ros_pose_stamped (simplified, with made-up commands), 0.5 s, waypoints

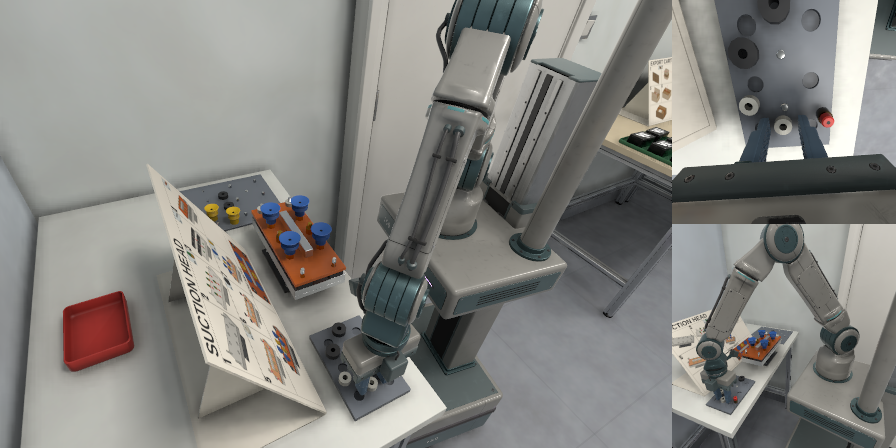R 382 316 25, 0 0 -100, -98 -17 0, 33. Base. Camera 586 590 621, -30 -72 -63, -94 33 7
pose: {position: {x: 0.3820, y: 0.3157, z: 0.0254}, orientation: {x: 0.766, y: -0.643, z: 0.002, w: 0.001}}
gripper: {position: 0.0327}
base: {forward: 0.0000, left: 0.0000, turn_left: 0.000}

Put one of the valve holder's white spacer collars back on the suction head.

pose: {position: {x: 0.3819, y: 0.3158, z: 0.0260}, orientation: {x: 0.766, y: -0.643, z: 0.003, w: 0.000}}
gripper: {position: 0.0000}
base: {forward: 0.0000, left: 0.0001, turn_left: 0.000}
